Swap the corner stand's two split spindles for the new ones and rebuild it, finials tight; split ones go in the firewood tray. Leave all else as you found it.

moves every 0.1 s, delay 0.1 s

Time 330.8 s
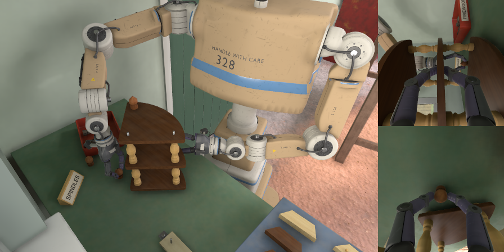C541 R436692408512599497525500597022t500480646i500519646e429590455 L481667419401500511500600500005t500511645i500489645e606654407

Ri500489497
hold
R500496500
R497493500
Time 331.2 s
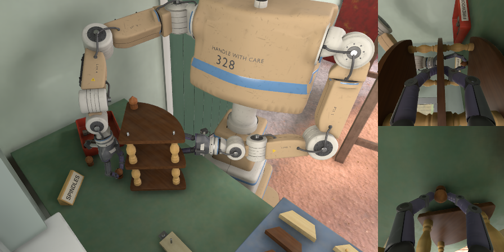C541 R436692408512599497525500597022t500480645i500519647e429590455 L481667419401500511500600500005t500511645i500489645e606654407

R491493501
R482496501
R481499500
R489502500
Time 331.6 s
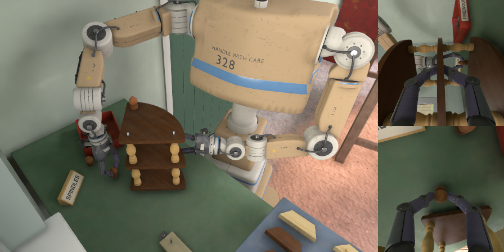C541 R429691408512599497525500597022t500480645i500519647e429590455 L481667419401500511500600500005t500511645i500489645e606654407

R496503501
R500501501
hold
hold
Rt500504499i500495498
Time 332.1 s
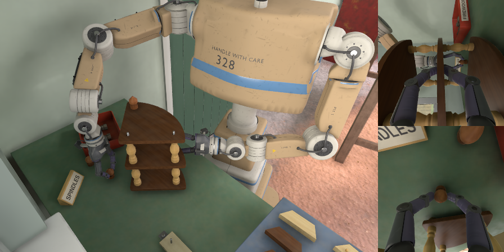C541 R428692408512599497525500597023t500479646i500519647e429591455 L481667419401500511500600500005t500511645i500489645e606654407

Rt500501500i500499500
Rt500498500i500502500
Rt500496500i500504500
Rt500495500i500504500
Rt500497500i500505500
hold
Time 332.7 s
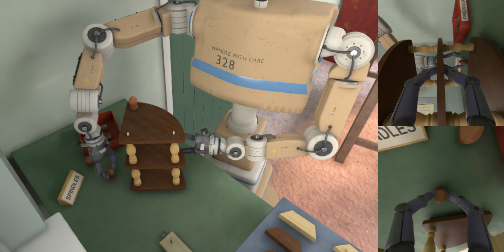C541 R428692408512599497525500597033t500474646i500524647e429591455 L481667419401500511500600500005t500511645i500489645e606654407

hold
R501499500500500502500
R502499500501500505500
R503498500502500507500
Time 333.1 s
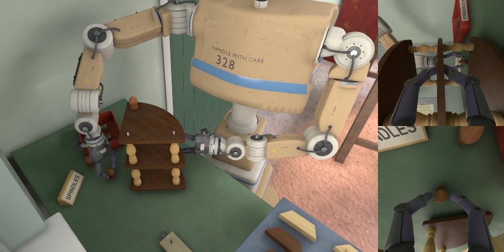C541 R428692408509600497525500597034t500475646i500526647e429590454 L481667419401500511500600500005t500511645i500489645e606654407

R503498500503500508500
R502498500502500507500
Rt500499500
hold
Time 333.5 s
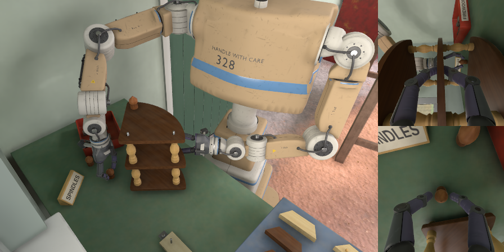C541 R428692407500600500525500597035t500474646i500526647e431590452 L481667419401500511500600500005t500511645i500489645e606654407

hold
hold
R501498501
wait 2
R501499501t500504500i500494500
hold
Rt500504500
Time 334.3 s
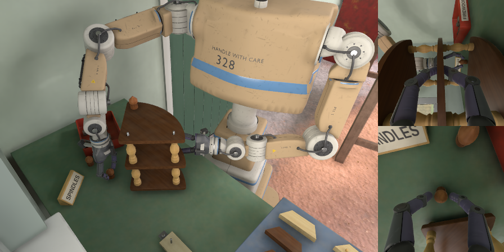C541 R428692408500600500525500597028t500477646i500521647e430590452 L481667419401500511500600500005t500511645i500489645e606654407

Rt500504500i500494500
Rt500504500i500494500
Rt500501500i500498499
Rt500503499i500494498
Rt500506497i500489495
Rt500508497i500488495
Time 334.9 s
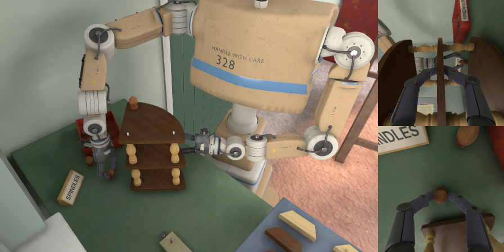C541 R428692408500600500525500597024t500478646i500519647e430590452 L481667419401500511500600500005t500511645i500489645e606654407

Ri500488496
R501497501t500508498
R501496501
R501494500
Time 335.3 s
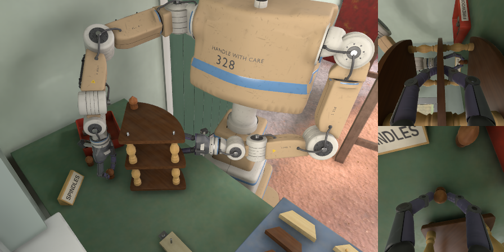C541 R428692408500600500525500597022t500479646i500518646e430589452 L481667419401500511500600500005t500511645i500489645e606654407

R501488500
R501483501
R502487501
hold
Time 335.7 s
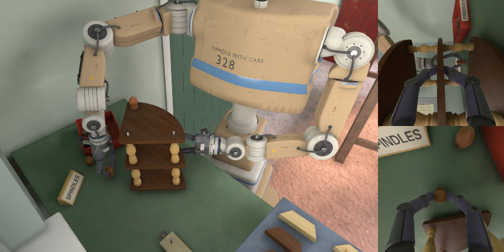C541 R428687408500600500525500597022t500479646i500518646e429586453 L481667419401500511500600500005t500511645i500489645e606654407

hold
hold
R501488500500496500500
R501475498500490500500
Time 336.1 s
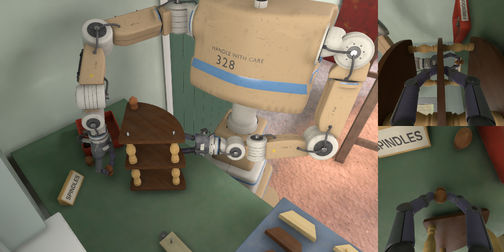C541 R428686407500600500523500597022t500479646i500518646e429585453 L481667419401500511500600500005t500511645i500489645e606654407

R502460495500481500500
R502449492500473500500
R501443491500469500500
R501442491501467500500e511462495
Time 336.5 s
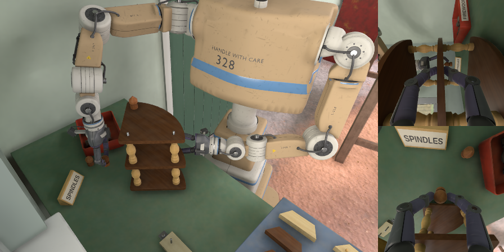C541 R428666404500600499488501599022t500479646i500518646e430573454 L481667419401500511500600500005t500511645i500489645e606654407

R501440490501466500500e516459493
R503441490501466500500e518463493
R507441491500464500500e520464494
R512444492500463500500e522467494
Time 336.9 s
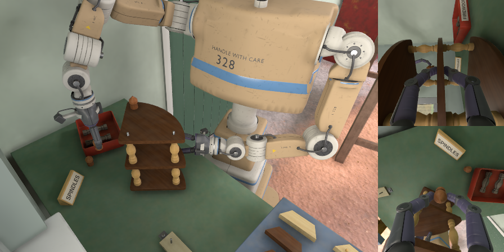C541 R429641400500600500440500580022t500479646i500518646e437556453 L481667419401500511500600500005t500511645i500489645e606653407

R521451493500463500500
R531458494500463500500
R541466496501462500500
R549474497501463500500
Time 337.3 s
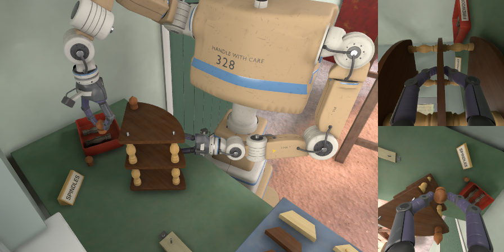C541 R440623397500600500407500536022t500479646i500518646e446543452 L481667419401500511500600500005t500511645i500489645e606654407

R555481498500464500500
R558485499500466499500
R559487499501467499500
R558487499500467499500
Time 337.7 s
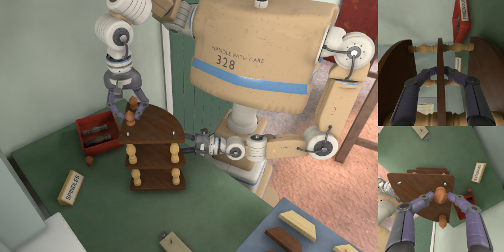C541 R467616396499600500402499479022t500479646i500518646e455536451 L481667419401500511500600500005t500511645i500489645e606654407

R556488500500468499500
R550489500500472499500
R538492500500479500500
R526497500500486499500
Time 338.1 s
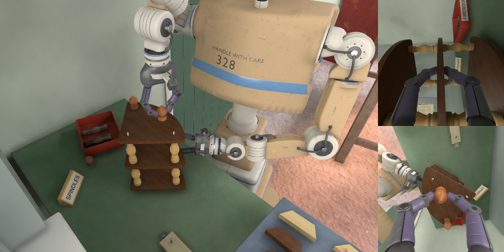C541 R485613396499600500415499447022t500479646i500518646e465532448 L481667419401500511500600500005t500511645i500489645e606654407

R513503501500493499500
R505507501
R501505501
hold
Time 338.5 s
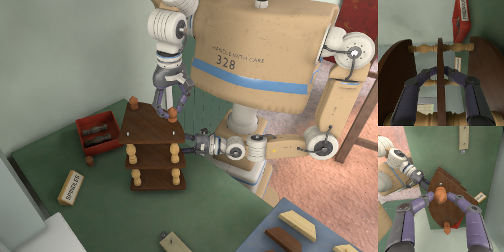C541 R488615396500600500419500442022t500479646i500518646e466533447 L481667419401500511500600500005t500511645i500489645e606654407

hold
hold
hold
R500499501
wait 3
R502507501
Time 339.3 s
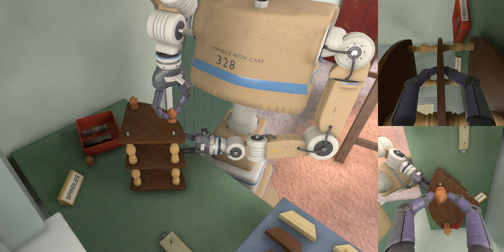C541 R488615396500600500419500442022t500479646i500518646e465533447 L481667419401500511500600500005t500511645i500489645e606654407

R502515501500499500500
R502519500
R502518500
R502513501
